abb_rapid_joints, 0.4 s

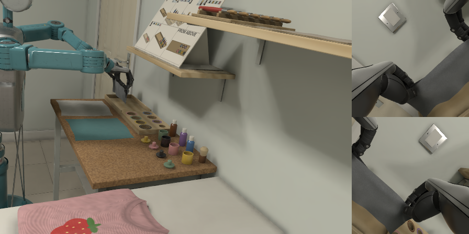R joints 105 27 -98 104 33 -76 89, 628 -72 152, 38 0 -93, 93 0 38, 0, tips 15 41 123, 21 54 125, 4 52 124. L joints 112 33 -106 108 34 -69 93, 628 112 152, 38 0 -92, -92 0 -38, 1, tips 15 -42 123, 20 -55 126, 4 -60 124. Torso joints 238. Base. Camera 28 -1587 563, 49 81 -32, 87 -47 15
T_ROB_R: MoveAbsJ [105.3,26.6,-98.0,104.2,32.6,-75.6,89.1], vmax, fine, tool0;
T_ROB_R: g_MoveTo 0.0;
T_ROB_R: Set_thumb [15.4,40.8,122.6];
T_ROB_R: Set_index [20.8,53.9,124.7];
T_ROB_R: Set_middle [4.4,52.0,123.8];
T_ROB_L: MoveAbsJ [111.8,32.8,-106.2,108.1,34.0,-69.3,92.7], vmax, fine, tool0;
T_ROB_L: g_MoveTo 0.5;
T_ROB_L: Set_thumb [14.7,-41.9,122.8];
T_ROB_L: Set_index [20.1,-55.3,125.7];
T_ROB_L: Set_middle [3.8,-59.6,123.9];
Set_torso [238.3];
Set_base [0.0,0.0,0.0];

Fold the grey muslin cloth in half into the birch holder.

T_ROB_R: MoveAbsJ [103.1,20.9,-99.2,89.5,26.7,-66.9,88.3], vmax, fine, tool0;
T_ROB_R: Set_thumb [16.7,50.8,118.8];
T_ROB_R: Set_index [20.2,45.7,121.5];
T_ROB_R: Set_middle [4.5,50.2,122.8];
T_ROB_L: MoveAbsJ [108.8,30.1,-107.0,95.2,27.9,-60.4,91.3], vmax, fine, tool0;
T_ROB_L: Set_thumb [17.1,-52.6,118.8];
T_ROB_L: Set_index [19.7,-43.1,120.7];
T_ROB_L: Set_middle [3.9,-58.8,123.9];
Set_torso [237.1];
Set_base [0.0,-0.1,0.0];
